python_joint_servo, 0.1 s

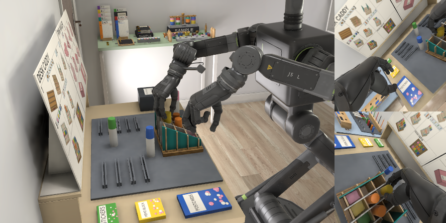R joints 81 20 -73 102 53 -80 48, 494 38 141, -1 1 -100, 87 50 -1, 20, tips 15 28 124, 24 64 126, 6 63 125, -10 43 56, -22 42 51. L joints 126 79 -105 115 88 -68 24, 451 339 240, 0 0 -100, -97 26 0, 36, tips 15 -21 125, 24 -72 125, 7 -72 126, -10 -40 66, -22 -39 59. Torso joints 254. Base. Camera 693 1106 676, -17 -88 -44, -98 19 -2
right.servo_j([1.407, 0.343, -1.267, 1.787, 0.920, -1.392, 0.845])
right.gripper.move(0.020)
right.move_thumb(0.015, 0.028, 0.124)
right.move_index(0.024, 0.064, 0.126)
right.move_middle(0.006, 0.063, 0.125)
right.move_ring(-0.010, 0.043, 0.056)
right.move_little(-0.022, 0.042, 0.051)
left.servo_j([2.198, 1.372, -1.837, 2.009, 1.538, -1.179, 0.411])
left.gripper.move(0.036)
left.move_thumb(0.015, -0.021, 0.125)
left.move_index(0.024, -0.072, 0.125)
left.move_middle(0.007, -0.072, 0.126)
left.move_ring(-0.010, -0.040, 0.066)
left.move_little(-0.022, -0.039, 0.059)
torso.move(0.254)
base.move(0.000, 0.000, 0.000)

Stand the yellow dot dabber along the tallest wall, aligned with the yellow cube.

right.servo_j([1.414, 0.342, -1.263, 1.793, 0.926, -1.401, 0.848])
right.gripper.move(0.006)
right.move_thumb(0.017, 0.051, 0.117)
right.move_index(0.022, 0.051, 0.122)
right.move_middle(0.006, 0.054, 0.121)
right.move_ring(-0.011, 0.043, 0.056)
right.move_little(-0.021, 0.041, 0.051)
left.move_thumb(0.015, -0.020, 0.125)
left.move_index(0.024, -0.071, 0.125)
